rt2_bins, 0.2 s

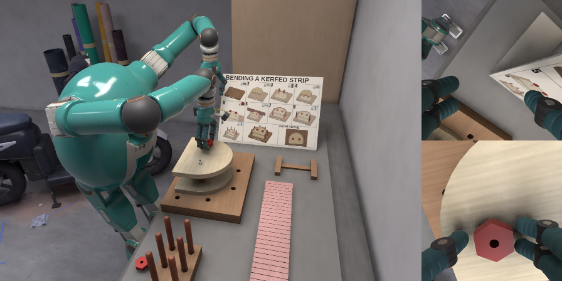R 398 33 162, -1 0 -100, 2 -100 0, 44, tips 0 -31 146, 12 30 146, -12 30 147. L 300 291 226, 0 1 -100, 69 72 0, 62, tips 0 40 146, 12 -39 147, -12 -39 147. Base. Camera 815 -774 739, -38 76 -53, 91 42 -6

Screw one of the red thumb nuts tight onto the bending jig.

0 127 128 128 128 128 211 167 128 128 128 128 128 128 128 128 128 128 128 128 128 128 128 130 128 128 128 128 128 128 128 128 128 128 128 128
